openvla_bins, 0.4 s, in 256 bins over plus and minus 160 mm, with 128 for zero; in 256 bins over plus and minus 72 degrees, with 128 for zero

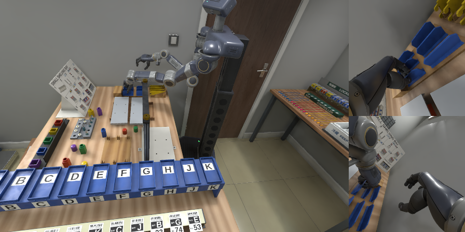R -275 -415 1413, -50 48 72, -86 -37 -35, 53, tips 15 13 124, 24 81 125, 6 81 125, -10 40 66, -22 39 59. L -400 -211 1454, -40 75 53, 15 62 -77, 0, tips 15 -42 124, 24 -55 125, 8 -55 125, -9 -40 60, -19 -36 59. Base. Camera 1610, 10 -79 -61

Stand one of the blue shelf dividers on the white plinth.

128 128 128 128 128 128 140 128 128 128 128 128 128 128 128 128 128 128 128 128 128 128 136 105 104 129 127 128 0 128 128 128 128 128 128 128 128 128 128 128 128 128 128 128 128 128 128
